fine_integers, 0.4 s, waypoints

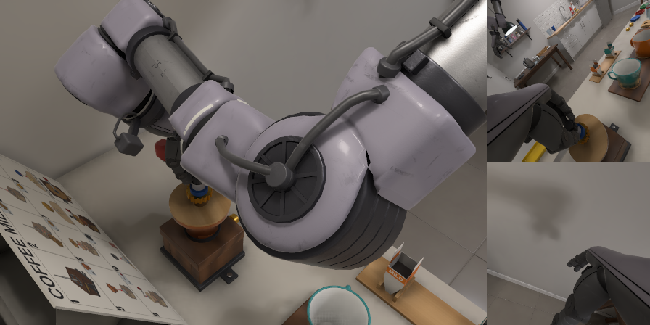R 487 -386 1169, 0 0 -100, 100 0 0, 96, tips 15 -12 123, 26 105 124, 5 106 125, -16 106 122, -40 102 103. L 346 428 970, 2 0 -100, 17 99 0, 18, tips 15 -30 124, 22 -62 125, 5 -63 126, -12 -42 56, -28 -39 51. Base. Camera -80 621 1455, 60 -38 -70, -52 -85 2
48689,-38594,116947,22208,22211,-16,9600,1501,-1205,12306,2592,10542,12444,500,10633,12532,-1610,10617,12174,-3972,10201,10319,34568,42783,96957,2610,31137,-10,1768,1514,-2992,12440,2179,-6200,12506,500,-6321,12559,-1169,-4208,5640,-2759,-3947,5132,0,0,0

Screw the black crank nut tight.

48678,-38609,116953,22216,22218,1,9600,1499,-1201,12307,2592,10539,12445,500,10631,12533,-1610,10615,12175,-3972,10200,10320,34592,42745,96951,6980,30619,37,1943,1517,-2870,12446,2180,-6313,12518,500,-6424,12571,-1158,-4212,5632,-2736,-3955,5126,23,-5,0
